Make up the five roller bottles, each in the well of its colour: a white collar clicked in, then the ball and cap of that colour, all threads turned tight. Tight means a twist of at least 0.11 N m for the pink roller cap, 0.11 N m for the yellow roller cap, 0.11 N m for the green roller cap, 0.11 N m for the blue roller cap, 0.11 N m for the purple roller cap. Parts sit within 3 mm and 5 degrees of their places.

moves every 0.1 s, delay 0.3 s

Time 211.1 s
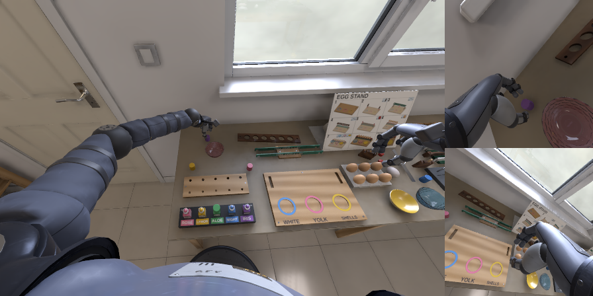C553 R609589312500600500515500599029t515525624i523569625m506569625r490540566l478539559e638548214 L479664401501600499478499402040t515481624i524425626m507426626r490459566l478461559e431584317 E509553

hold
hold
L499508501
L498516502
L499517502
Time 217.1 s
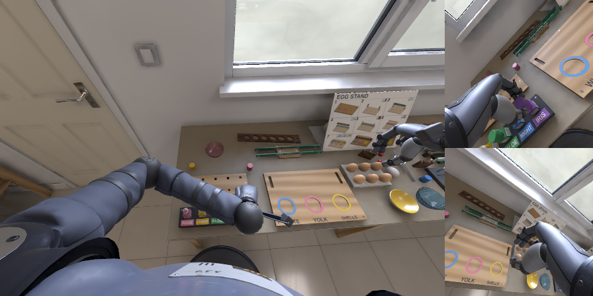C552 R609589312500600500515500599029t515525624i523569625m506569625r490540566l478539559e639548214 L525655301501600499482499402019t515472624i524438626m506438625r490458556l478459551e445604307 E509553

hold
hold
Le498507494
Le494518483
Le491526474
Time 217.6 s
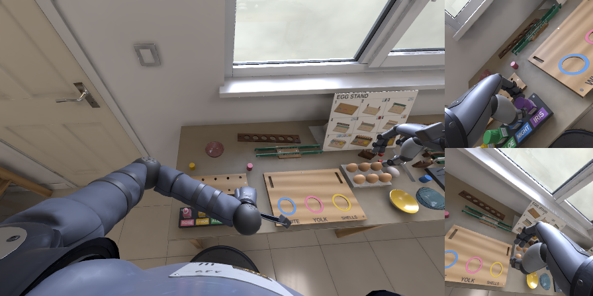C552 R609589312500600500515500599029t515525624i523569625m506569625r490540566l478539559e639548214 L525656301501600499482499402019t515472624i524438626m506438625r490458556l478459551e445604306 E509553

Le492527469
Le494525467
Le496523466
Le498522465
L500500500t501478493i498511496m500510496r499499500l500499500e500521463
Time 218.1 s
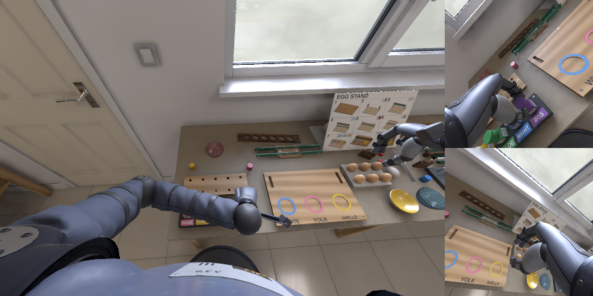C552 R609589312500600500515500599029t515525624i523569625m506569625r490540566l478539559e639548214 L525656301501600499482499402019t515472624i524438626m506438625r490458556l478459551e441616293 E509553

Le502519462
Le504516463
L499500500e503510475
Le501503490
hold
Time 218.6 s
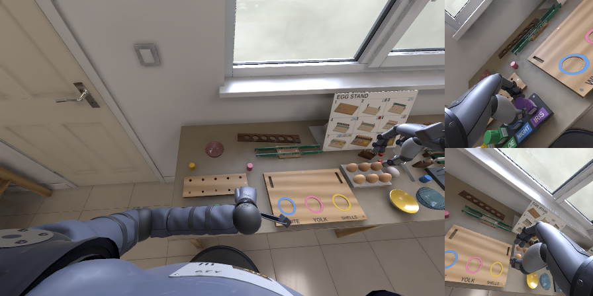C552 R609589312500600500515500599029t515525624i523569625m506569625r490540566l478539559e639548214 L525656301501600499482499402019t515472624i524439625m506438625r490457556l478458551e441627273 E509553

hold
hold
L500500499500524500500
L501500499500548500500e459481535
L499500500500557500500
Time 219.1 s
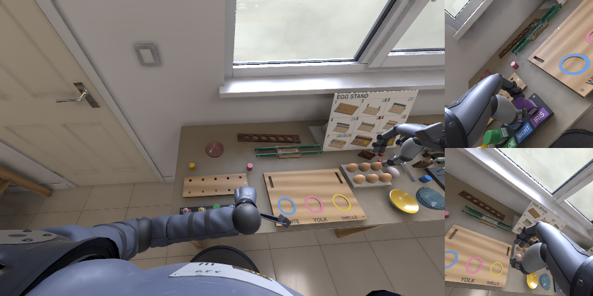C552 R609589312500600500515500599029t515525624i523569625m506569625r490540566l478539559e639548214 L525656301501600499482499402019t515472624i524439625m506438625r490457556l478458551e441628270 E509553

L499500500500558499500
L500500500499557499500
L500500499499556499500
L499500500499552499500
L499500501499548499500
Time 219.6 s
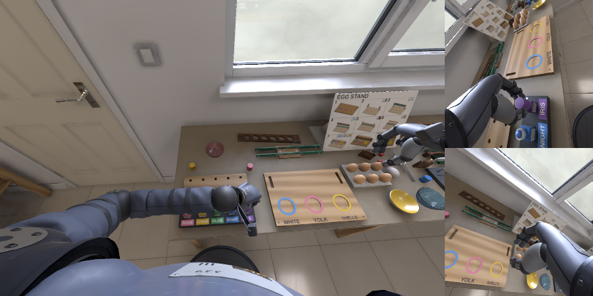C553 R610589312500600500515500599029t515525624i523569625m506569625r490540566l478539559e639548214 L525657300499600499408499462019t515472624i524439625m506438625r490457556l478458551e423613292 E509553

L499500501500546499500
L500500500500546500500
L500500500499547500500
L500500500499551500500
L500500500500555500500
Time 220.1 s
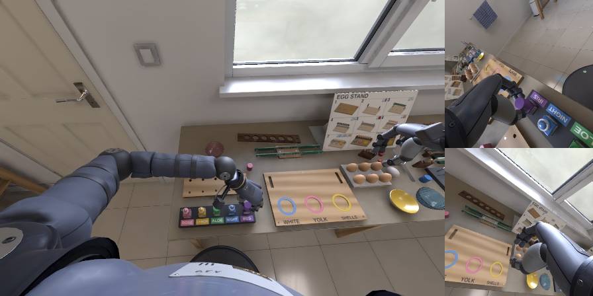C552 R609589312500600500515500599029t515525624i523569625m506569625r490540566l478539559e639548214 L525657301499600500413499550019t515472624i524439625m506438625r490457556l478458551e429595311 E509553

L500500500500558500500
L500500500499558500500
L500500500500558500500
L500500500500558500500e550493494
L500500500500558501500e544496490
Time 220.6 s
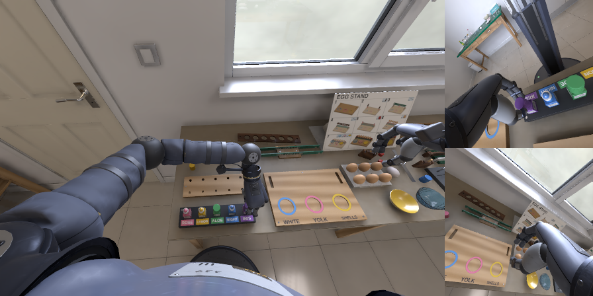C552 R609589312500600500515500599029t515525624i523569625m506569625r490540566l478539559e639548214 L525657301500600500498500600019t515472624i524439625m506438625r490457556l478458551e453590316 E509553

L500500500501555501500e535499489
L500500500501536500500
L500499500500514500500
hold
L500500501
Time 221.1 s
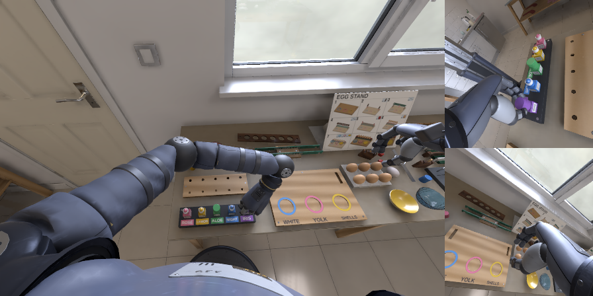C552 R609590312500600500515500599029t515525624i523569625m506569625r490540566l478539559e638548215 L525657301500600501580499560019t515472624i524439625m506438625r490457556l478458551e472588312 E509553

hold
Lt501482494i499509497m500508497
Lt500493498i499503499m500503499
L500498500t500501500i500499500m500499500
Lt500502500i500498500m500498500
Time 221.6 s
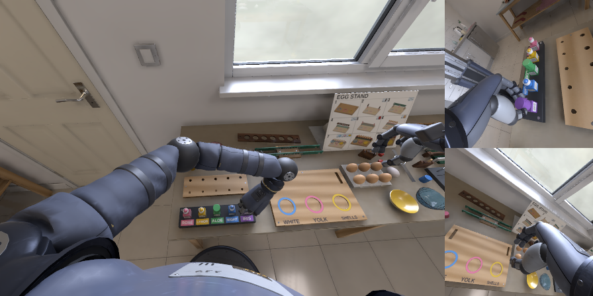C552 R609589312500600500515500599029t515525624i523569625m506569625r490540566l478539559e639548214 L525657301500600500582500558019t515472624i524439625m506438626r490457556l478458551e473588312 E509553

L500498500501498500500t500503500i500497500m500497500
L500498500500478500500t500504500i500496500m500496500
L500498500500455500500t500505500i500493500m500493500r500500503l500500502
L499500500500445500500t500502500r500502506l501502505
L499500500499443500500r500501504l501503505
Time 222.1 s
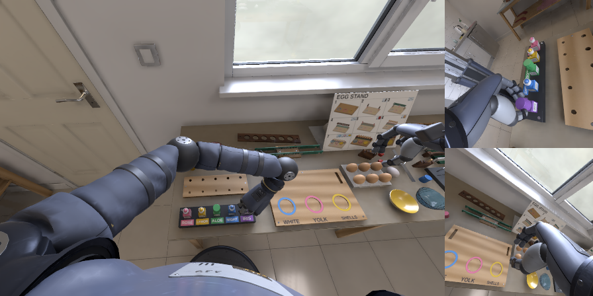C552 R609589312500600500515500599029t515525624i523569625m506569625r490540566l478539559e638548215 L525656301500600501573499568026t515476624i524435626m507434626r490457556l478458551e471589312 E509553

L499500501499442500500t500499500r500502506l501502505e450515499
L499500500500442500500t500499500r501502504l500500503
L499500500500442500500l500500502
L499500500500442500500r500500502l500500502
L499501500500443500500
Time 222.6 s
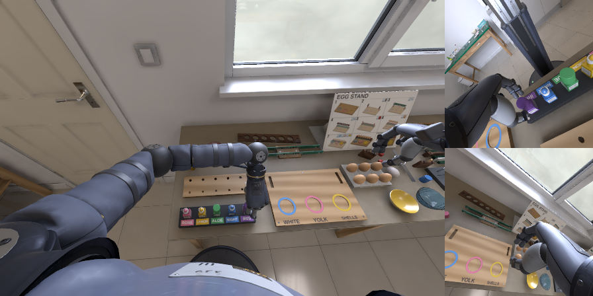C552 R609589312500600500515500599029t515525624i523569625m506569625r490540566l478539559e639548214 L525655301499600500474499597034t515478624i524429626m507429626r490460564l478461558e447598311 E509553

L500501499500445499500e461520472
L501500499500446499500e470527463
L500500499500446500500
L500500499501446500500e492532455
L501500500501444500500
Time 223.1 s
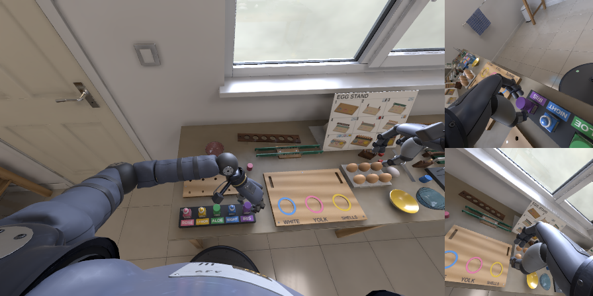C552 R610589312500600500515500599029t515525624i523569625m506569625r490540566l478539559e639548214 L525656301499600498403499524034t515478624i524429626m507429626r490460566l478461560e425608298 E509553

L501500500501442500500
L500500500501441501500
L500500499501441501500e541525452
L500501499501442501500
L500501500501457501500e540510472
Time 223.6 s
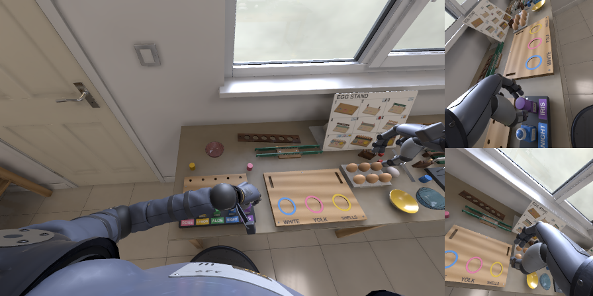C552 R610589312500600500515500599029t515525624i523569625m506569625r490540566l478539559e639548214 L525656301501600498432499427034t515478624i524429626m507429626r490460566l478461560e430626271 E509553

L500500499501480501500
hold
L500500500500500501500
hold
hold
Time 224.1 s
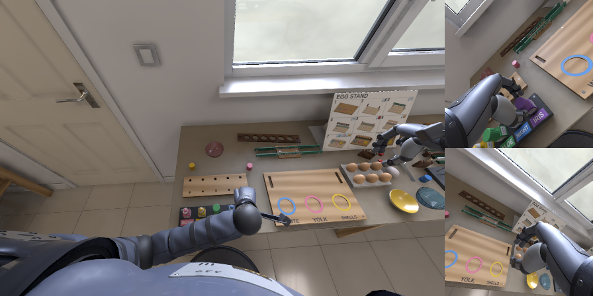C552 R609589312500600500515500599029t515525624i523569625m506569625r490540566l478539559e638548214 L524657301502600499487500401034t515478624i524429626m507429626r490460566l478461560e444631259 E509553

hold
Lt500495500i500506500m500506500
hold
Lt500495500i500506500m500506500
Lt500496500i500506500m500506499
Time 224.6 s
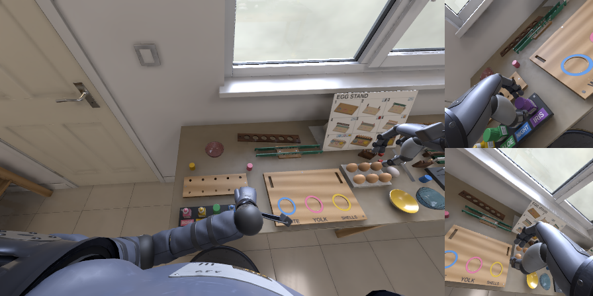C552 R609589312500600500515500599029t515525624i523569625m506569625r490540566l478539559e638548214 L525657301501600499486499401032t515477624i524430626m507430626r490460566l478461560e445631259 E509553

Lt500501500i500506500m500506499
Lt500499500i499502500m500502500
Lt501490497i499503498m499504498r500500499l501500499
Lt502480494i498506497m499506497r500500497l501500497
L499500500500506500500t502475492i498509496m499509495
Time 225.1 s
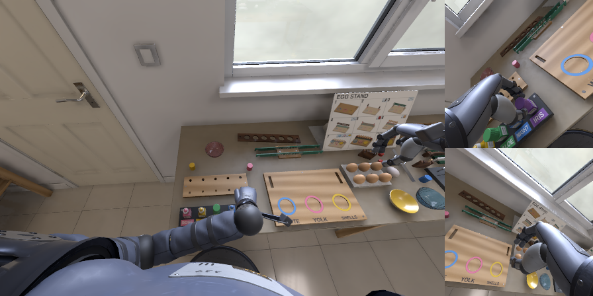C552 R609589312500600500515500599029t515525624i523569625m506569625r490540566l478539559e639548214 L525656301501600499486499401023t515475625i524438626m507437626r490460566l478461560e445631259 E509553

L500500500500527500500t502478494i498510497m500510496r500500497
L500500500500548500500t501480494r500500497l501500498e457487536
L499500500500557499500i499511497l501499498
L499500500500558499500r500500497l500499498
L500500500500558499500r500500497l500500498
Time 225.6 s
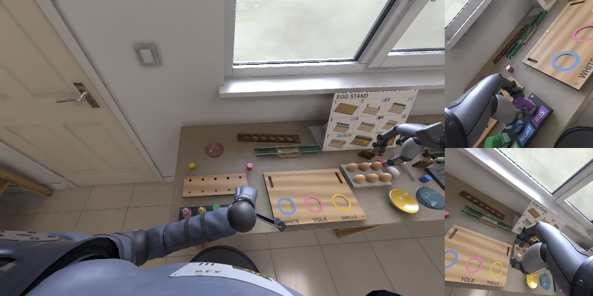C552 R609589312500600500515500599029t515525624i523569625m506569625r490540566l478539559e638548215 L525657301500600499450499413019t516471624i523437625m506436625r490460562l479461556e435628267 E509553

L500500500499558499500
L500499501499556499500i498510497r500499497l500499498
L500500501499554499500
L500500501500553499500
L500500501500553499500t500480494r500499499l500499498
